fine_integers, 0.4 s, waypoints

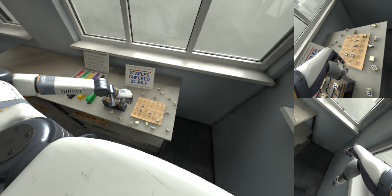R 346 -471 304, 0 0 -100, 100 0 0, 96, tips 15 -12 123, 21 106 124, 4 106 125, -13 107 122, -28 104 102. L 412 283 121, 0 0 -100, -76 65 0, 8, tips 15 -30 124, 16 -62 125, 7 -44 66, -10 -41 59, -21 -41 54. Base. Head 22 53. Camera 118 28 674, 56 23 -80, 38 -93 0
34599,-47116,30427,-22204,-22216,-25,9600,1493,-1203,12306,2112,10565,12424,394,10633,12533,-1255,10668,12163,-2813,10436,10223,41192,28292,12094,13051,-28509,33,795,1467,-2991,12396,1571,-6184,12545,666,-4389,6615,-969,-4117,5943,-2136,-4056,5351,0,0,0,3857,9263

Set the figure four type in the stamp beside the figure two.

34627,-47132,30437,-22208,-22217,-3,9600,1492,-1200,12307,2113,10562,12425,393,10631,12533,-1256,10666,12164,-2813,10435,10223,42225,36087,13351,21311,-22982,89,0,1506,-3684,12252,1658,-5522,12362,658,-4387,6601,-977,-4124,5936,-2103,-4062,5337,-5,-5,0,3855,9262
